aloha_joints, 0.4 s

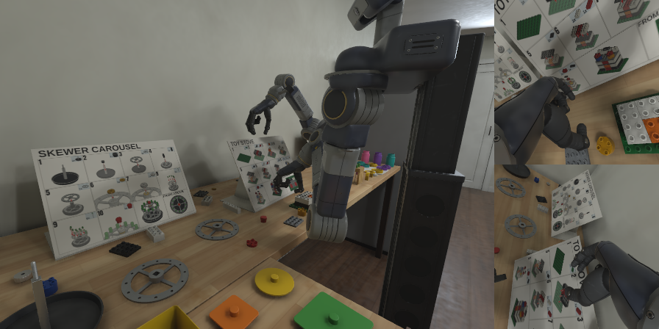R joints 36 74 -49 106 75 -97 10, 455 -96 302, 0 0 -100, 68 74 0, 38, tips 15 20 125, 24 73 126, 6 73 126, -10 40 66, -22 39 59. L joints -35 9 -34 118 -31 -109 56, 295 -33 80, -1 0 -100, -100 -3 1, 32, tips 16 -15 109, 15 -82 115, 6 -44 75, -10 -40 66, -21 -39 60. Torso joints 578. Base. Camera 28 799 373, 46 -86 -21, -88 -48 2
[-0.607, 0.152, -0.594, 2.062, -0.544, -1.901, 0.979, 0.34, 0.016, -0.015, 0.109, 0.015, -0.082, 0.115, 0.006, -0.044, 0.075, -0.010, -0.040, 0.066, -0.021, -0.039, 0.060, 0.628, 1.294, -0.857, 1.855, 1.302, -1.691, 0.183, 0.40, 0.015, 0.020, 0.125, 0.024, 0.073, 0.126, 0.006, 0.073, 0.126, -0.010, 0.040, 0.066, -0.022, 0.039, 0.059, 0.578, 0.000, 0.000, 0.000]

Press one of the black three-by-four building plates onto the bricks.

[-0.446, 0.091, -0.457, 2.099, -0.599, -1.893, 0.970, 0.26, 0.016, -0.019, 0.106, 0.016, -0.075, 0.108, 0.006, -0.044, 0.074, -0.010, -0.040, 0.066, -0.021, -0.039, 0.060, 0.628, 1.294, -0.857, 1.855, 1.302, -1.691, 0.183, 0.40, 0.015, 0.020, 0.125, 0.024, 0.073, 0.126, 0.006, 0.073, 0.126, -0.010, 0.041, 0.065, -0.021, 0.039, 0.058, 0.578, 0.000, 0.000, 0.000]
